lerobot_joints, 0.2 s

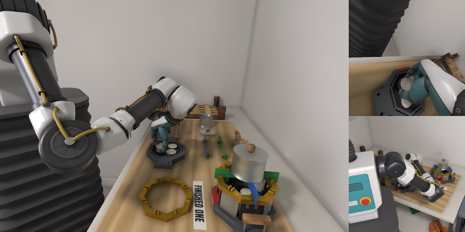R joints 1 40 114 79 -98 -68, 337 -277 54, 0 0 -100, -5 100 0, 19, tips 16 23 124, 16 70 125, 7 45 63, -10 43 56, -22 42 51. Torso joints 423. Base. Camera 27 -773 391, 57 75 -35, 80 -60 1
{"j1.pos": 1.2, "j2.pos": 40.5, "j3.pos": 114.5, "j4.pos": 79.5, "j5.pos": -97.8, "j6.pos": -67.6, "grip.pos": 20, "thumb_x.pos": 15.8, "thumb_y.pos": 23.2, "thumb_z.pos": 124.4, "index_x.pos": 15.5, "index_y.pos": 70.0, "index_z.pos": 125.4, "middle_x.pos": 6.5, "middle_y.pos": 45.3, "middle_z.pos": 63.1, "ring_x.pos": -10.0, "ring_y.pos": 42.6, "ring_z.pos": 55.9, "little_x.pos": -22.0, "little_y.pos": 42.2, "little_z.pos": 50.7, "t1.pos": 423.4, "forward.pos": 0.0, "left.pos": 0.0, "turn_left.pos": 0.0}

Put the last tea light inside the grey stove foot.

{"j1.pos": -1.2, "j2.pos": 41.2, "j3.pos": 114.7, "j4.pos": 79.1, "j5.pos": -93.8, "j6.pos": -69.7, "grip.pos": 5, "thumb_x.pos": 16.3, "thumb_y.pos": 34.1, "thumb_z.pos": 122.4, "index_x.pos": 16.7, "index_y.pos": 59.5, "index_z.pos": 123.3, "middle_x.pos": 6.6, "middle_y.pos": 44.6, "middle_z.pos": 63.7, "ring_x.pos": -10.1, "ring_y.pos": 42.9, "ring_z.pos": 55.8, "little_x.pos": -21.3, "little_y.pos": 41.3, "little_z.pos": 51.2, "t1.pos": 423.4, "forward.pos": 0.1, "left.pos": 0.1, "turn_left.pos": 0.0}
